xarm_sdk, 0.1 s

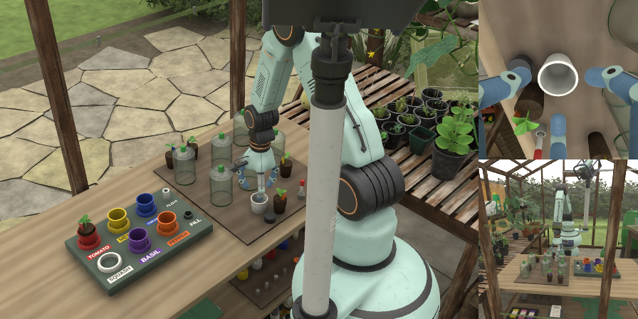R 380 -79 95, 0 0 -100, 79 -61 0, 61, tips 0 -39 146, 33 19 146, -33 19 147. Base. Camera -423 753 1076, 58 -55 -60, -68 -73 1
arm.set_servo_cartesian([379.7, -79.2, 94.8, -179.7, 0.0, 52.1])
arm.set_gripper_position(364)
arm.move_thumb(0.0, -38.5, 146.3)
arm.move_index(33.0, 19.2, 146.1)
arm.move_middle(-33.3, 19.2, 146.6)
base.move(0.0, 0.0, 0.0)

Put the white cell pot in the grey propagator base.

arm.set_servo_cartesian([378.6, -82.7, 83.8, -179.7, 0.0, 52.1])
arm.set_gripper_position(366)
arm.move_thumb(0.0, -38.9, 146.3)
arm.move_index(33.2, 19.2, 146.1)
arm.move_middle(-33.6, 19.2, 146.6)
